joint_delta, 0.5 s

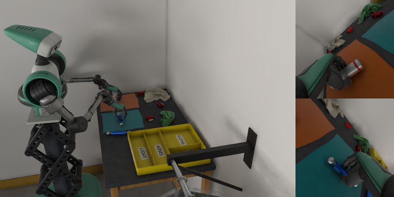R joints 29 -1 -59 88 -13 -87 50, 439 82 21, 2 -17 -99, 100 9 1, 20, tips 15 27 124, 21 63 125, 4 62 125, -13 58 121, -28 59 109. L joints -17 44 5 114 33 -48 14, 435 352 29, 14 0 -99, -99 5 -14, 38, tips 15 -19 124, 21 -72 125, 4 -71 125, -12 -71 122, -27 -68 109. Torso joints 345. Base. Camera 329 -1633 1069, 16 87 -47, 98 -19 -3

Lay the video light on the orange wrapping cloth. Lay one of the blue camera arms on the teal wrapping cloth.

R500501501500501501501485t500521493i500490497m500492496r500499500l500501500 L501499498497499502500485t499478495i500509498m500508498r500504499l500500500 B500500500
